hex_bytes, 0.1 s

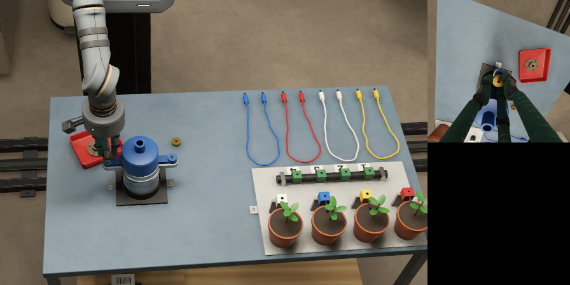R -171 1476 1010, 0 100 0, -91 0 41, 24. Camera 1634, 6 81 58, 100 -7 0

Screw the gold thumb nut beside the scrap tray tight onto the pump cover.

7FA7FE802800800800DE5
